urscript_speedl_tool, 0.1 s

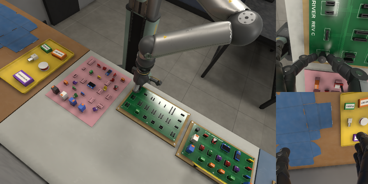R -621 395 742, 0 100 0, 82 0 -57, 126, tips 0 -75 145, 23 74 147, 0 74 147, -23 74 147. L 100 686 467, 3 100 6, -53 7 -85, 16, tips 0 18 144, 23 -80 145, 0 -16 146, -23 -88 141. Base. Camera 728, 11 84 54, 99 -13 0

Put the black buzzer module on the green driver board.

speedl(in_tool([0.000, 0.000, 0.000, 0.00, 0.00, 0.00]), a=5) # right
rq_move(0) # right
set_thumb([0.000, 0.000, 0.000]) # right
set_index([0.000, 0.000, 0.000]) # right
set_middle([0.000, 0.000, 0.000]) # right
set_ring([0.000, 0.000, 0.000]) # right
speedl(in_tool([-0.010, -0.013, -0.064, 0.00, 0.00, 0.00]), a=5) # left
rq_move(216) # left
set_thumb([0.000, 0.012, -0.008]) # left
set_index([0.000, 0.000, 0.000]) # left
set_middle([0.000, 0.000, 0.000]) # left
set_ring([0.000, 0.000, 0.000]) # left
set_base([0.000, 0.000, 0.00])
